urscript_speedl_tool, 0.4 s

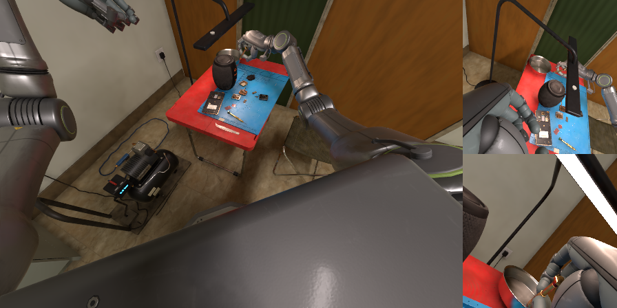R 56 421 861, -38 82 44, -63 -57 53, 0, tips 21 43 128, 22 65 130, 8 54 74, -13 52 67, -26 50 61. L -252 164 486, 74 59 -31, -7 -38 -92, 10, tips 21 -36 128, 21 -76 130, 7 -52 88, -12 -48 79, -25 -47 71. Camera 505, 0 85 52, 100 0 0

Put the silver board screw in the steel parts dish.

speedl(in_tool([0.000, 0.000, -0.003, 0.00, 0.00, 0.00]), a=5) # right
rq_move(255) # right
set_thumb([0.000, 0.000, 0.000]) # right
set_index([0.000, 0.000, 0.000]) # right
set_middle([0.000, 0.000, 0.000]) # right
set_ring([0.000, 0.000, 0.000]) # right
set_little([0.000, 0.000, 0.000]) # right
speedl(in_tool([0.000, 0.000, 0.000, 0.00, 0.00, 0.00]), a=5) # left
rq_move(232) # left
set_thumb([0.000, 0.000, 0.000]) # left
set_index([0.000, 0.000, 0.000]) # left
set_middle([0.000, 0.000, 0.000]) # left
set_ring([0.000, 0.000, 0.000]) # left
set_little([0.000, 0.000, 0.000]) # left
